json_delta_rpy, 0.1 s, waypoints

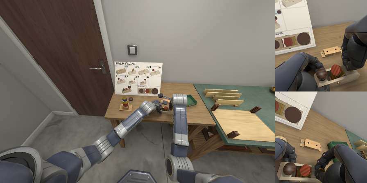R 565 -198 59, 1 1 -100, 93 -36 0, 3, tips 17 39 123, 24 51 124, 7 63 126, -9 40 58, -22 39 53. L 561 -124 28, 4 -53 -85, -100 -7 -1, 32, tips 15 -23 124, 23 -69 125, 6 -70 125, -10 -43 56, -22 -42 51. Base. Head 6 43. Camera 116 8 625, 73 8 -68, 11 -99 0

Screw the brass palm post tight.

{"right": {"position": {"x": 0.2, "y": -0.9, "z": 0.0}, "rotation": {"roll": 0.0, "pitch": 0.1, "yaw": 4.9}, "grip": 0.07, "thumb": {"thumb_x": -1.5, "thumb_y": -2.8, "thumb_z": 0.0}, "index": {"index_x": 0.0, "index_y": 2.7, "index_z": 0.0}, "middle": {"middle_x": -0.1, "middle_y": 2.8, "middle_z": 0.0}, "ring": {"ring_x": -0.1, "ring_y": 0.4, "ring_z": 0.0}, "little": {"little_x": 0.3, "little_y": -0.1, "little_z": 0.3}}, "left": {"position": {"x": 0.1, "y": 2.2, "z": -1.9}, "rotation": {"roll": 0.7, "pitch": 0.1, "yaw": 0.4}, "grip": 0.18, "thumb": {"thumb_x": 3.5, "thumb_y": -33.0, "thumb_z": -12.0}, "index": {"index_x": -1.7, "index_y": 17.0, "index_z": -5.0}, "middle": {"middle_x": -0.4, "middle_y": 15.4, "middle_z": -6.0}, "ring": {"ring_x": -0.1, "ring_y": -0.2, "ring_z": -0.1}, "little": {"little_x": 0.3, "little_y": 0.0, "little_z": -0.1}}, "base": {"forward": 0.0, "left": 0.7, "turn_left": 0.0}, "head": {"pan": -0.1, "tilt": 0.0}}
